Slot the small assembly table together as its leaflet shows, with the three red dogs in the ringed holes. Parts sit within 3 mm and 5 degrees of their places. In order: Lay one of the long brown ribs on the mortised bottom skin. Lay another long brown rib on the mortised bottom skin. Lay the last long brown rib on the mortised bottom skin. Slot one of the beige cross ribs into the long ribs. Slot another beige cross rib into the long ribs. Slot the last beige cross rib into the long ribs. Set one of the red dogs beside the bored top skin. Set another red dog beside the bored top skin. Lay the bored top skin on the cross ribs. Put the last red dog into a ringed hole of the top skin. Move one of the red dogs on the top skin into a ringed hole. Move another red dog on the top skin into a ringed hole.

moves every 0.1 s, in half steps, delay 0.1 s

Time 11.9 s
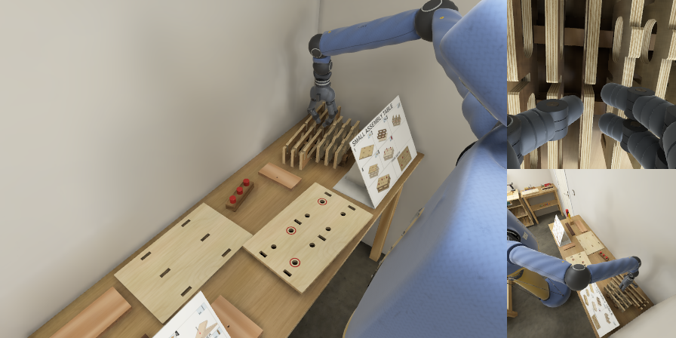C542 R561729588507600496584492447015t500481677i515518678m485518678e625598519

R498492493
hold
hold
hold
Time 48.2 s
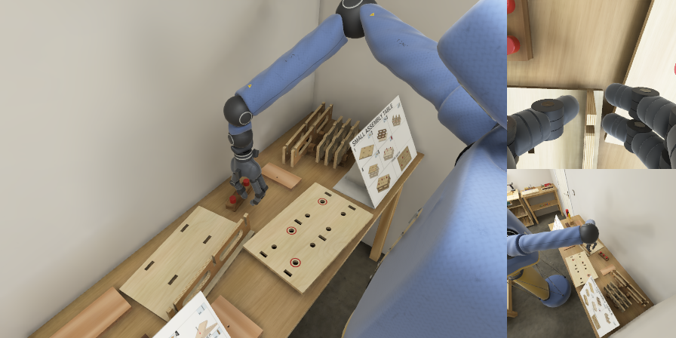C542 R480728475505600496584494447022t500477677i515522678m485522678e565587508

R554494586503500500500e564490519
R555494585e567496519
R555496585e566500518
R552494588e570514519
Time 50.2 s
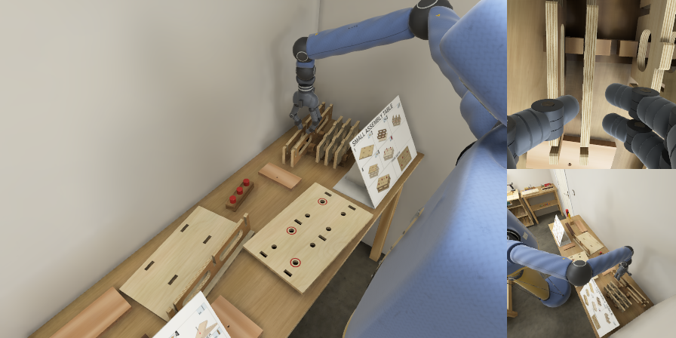C542 R542726575503600497584496446022t500477677i515522678m485522678e621596519

R546496574
R531508551
R516520526
R507516507
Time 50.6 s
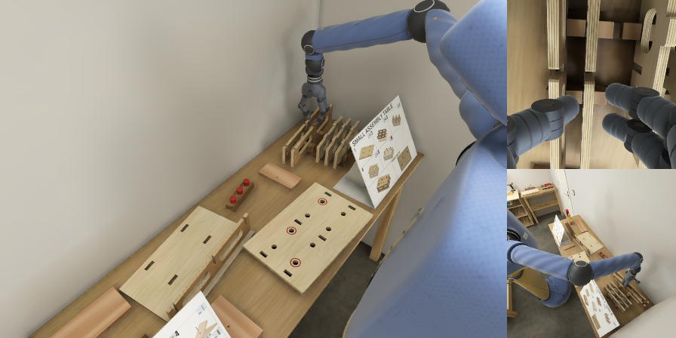C542 R551727592503600497584496446022t500477677i515522678m485522678e619599519

hold
hold
hold
hold
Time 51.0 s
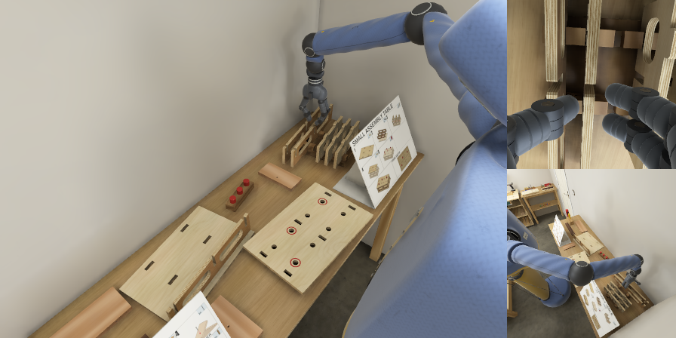C542 R552729593503600498584496446022t500477677i515522678m485522678e619600519

hold
R498496496
R498496493
hold
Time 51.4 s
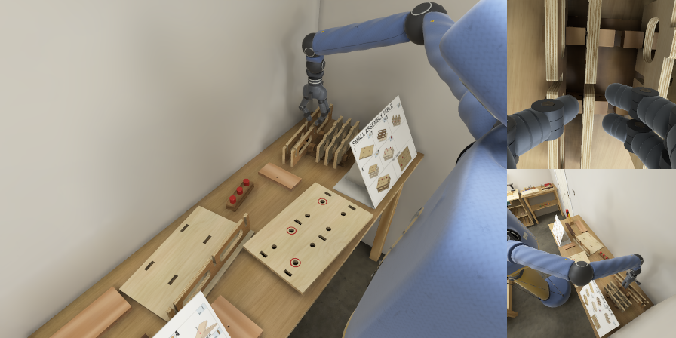C542 R552729593503600498584496446022t500477677i515522678m485522678e619600519

hold
hold
R500512497
R498530496499500501500
R500536494e489548503
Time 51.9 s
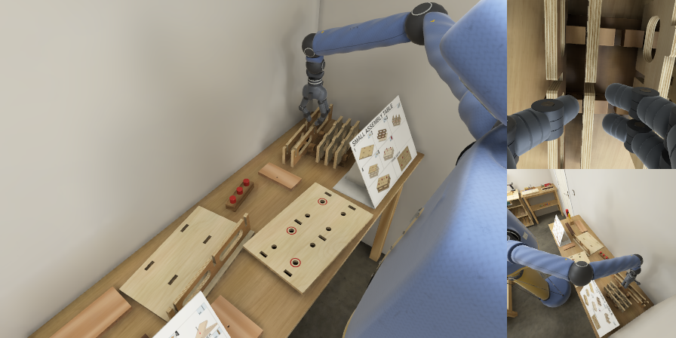C542 R552730593503600498584496446022t500477677i515522678m485522678e619601519

R501536496
R503532497
R498526496
R500514494
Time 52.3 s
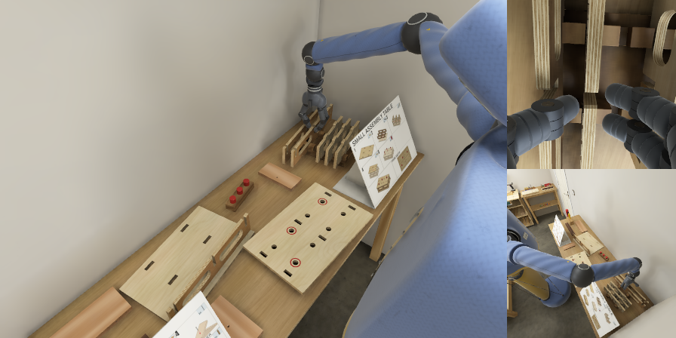C542 R552739593503600497584496446022t500477677i515522678m485522678e618608519

hold
R501496499
hold
Rt500504500i500495500m500496500
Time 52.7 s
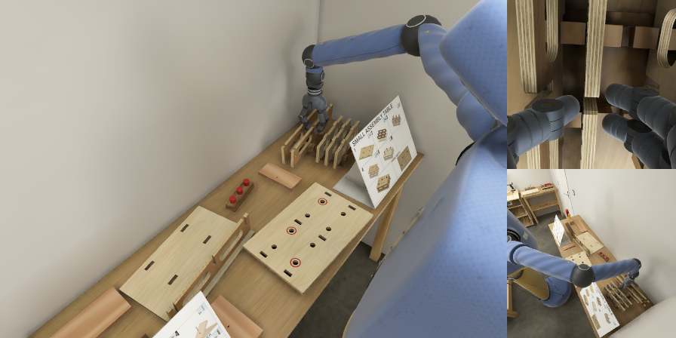C542 R552741592503600498584497446022t500478676i515522678m485522678e617609519

Ri500494500m500495500
Rt500504500i500494500m500495500
Rt500504500i500494500m500495500
Rt500504500i500494500m500495500
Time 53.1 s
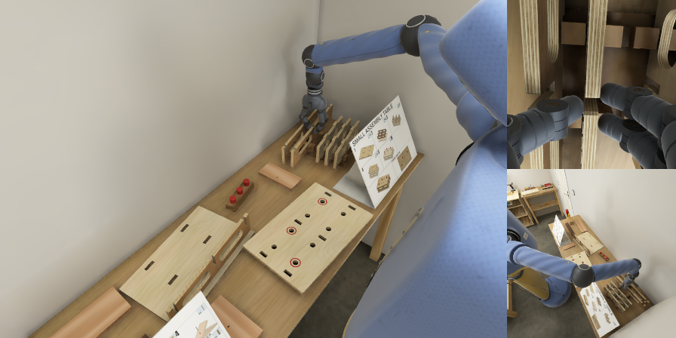C542 R552741592503600498584497446012t500482676i515516678m485517678e617609519

Rt500499500i500498500m500495500
Rt500504499i500495498m500497499
Rt500515494i500488495m500490496
Rt500524488i500482491m500484492
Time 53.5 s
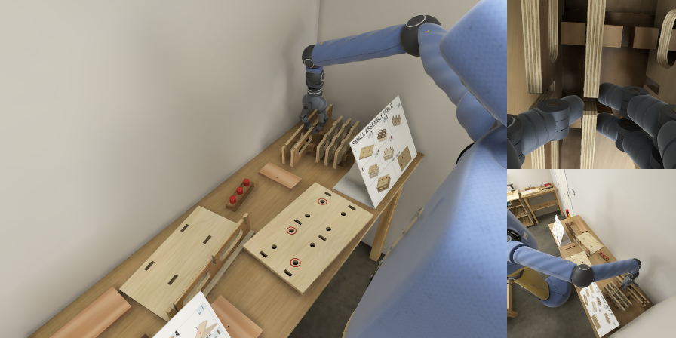C542 R552741592503600498584497446008t500483677i515513679m485514678e617609519

Rt500526486i500479490m500481490
R500492497t500526487i500479490m500480491
R500472497
R500448494
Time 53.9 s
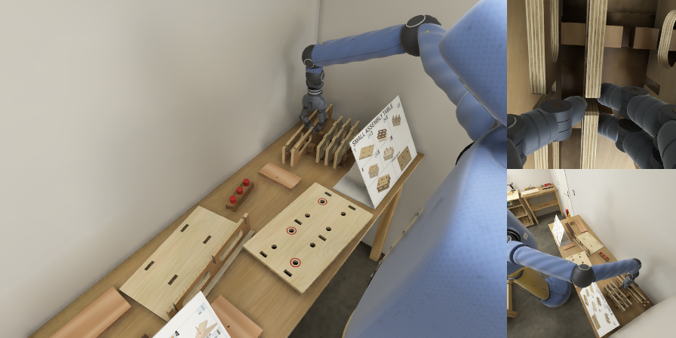C542 R552741593503600497584496446006t500485676i515513678m485513678e617609519

R500422494
R497402494
R491394489
R478402477
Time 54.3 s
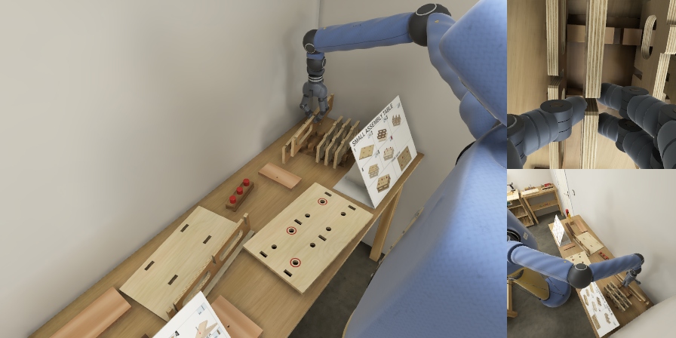C542 R552723592502600498584497446006t500485676i515513678m485513678e622601519

R455434455e480470498
R433468434e467484500
R424490423500500497500e460500501
R423494422e460504501
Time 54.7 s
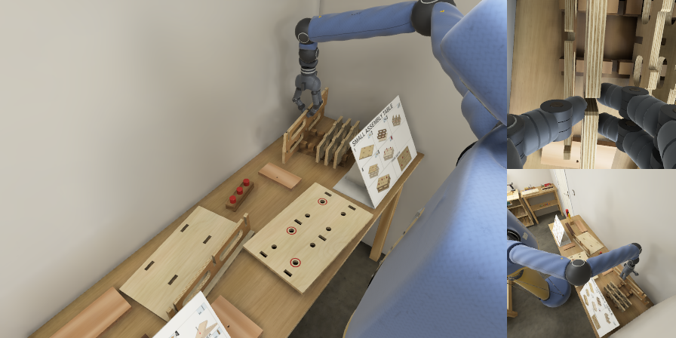C542 R540712581503600498584497446006t500485676i515513678m485513678e621593518

R424496423e459500500
R424494423
R425494422
R424494423
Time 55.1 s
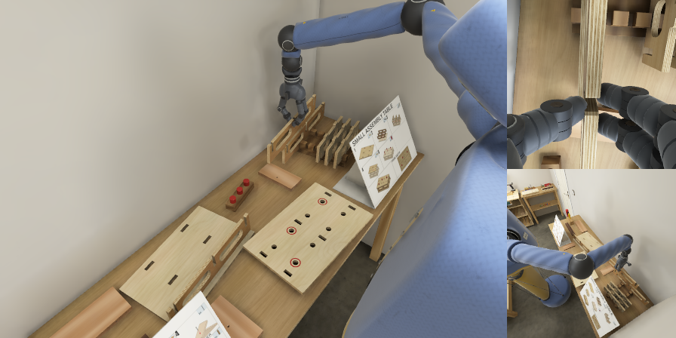C542 R523712565503600498584496446006t500485676i515513678m485513678e614592518

R424496423
R423496422499498499500e432492494
R424496423e423474488
R424494423500500500500e429482488
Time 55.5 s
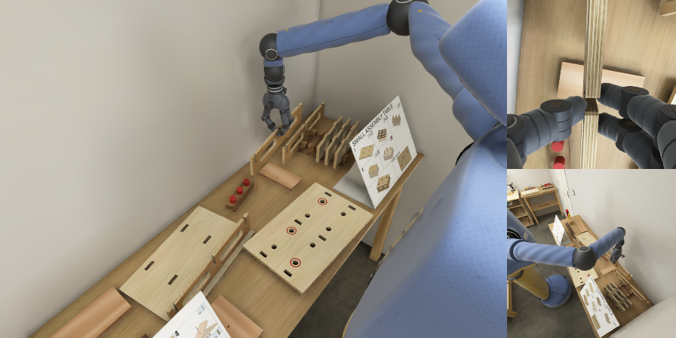C542 R506712548504600498584495447006t500485676i515513678m485513678e602591518

R427494423
R427494423500500500500
R426496424
R421496423
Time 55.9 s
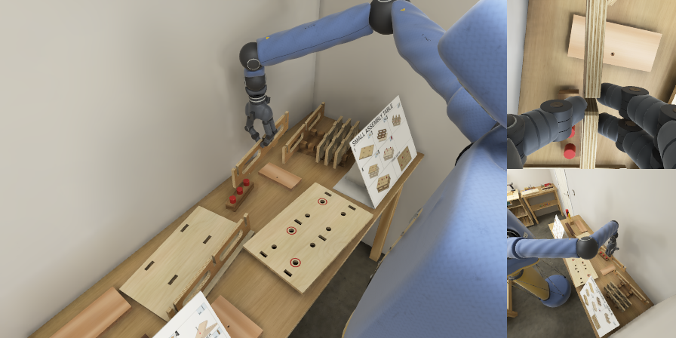C542 R489712532505600498584495447006t500485676i515513678m485513678e588589515

R423496422e423506480
R424496423
R424494423499500499500e416494470
R427496423e411482463
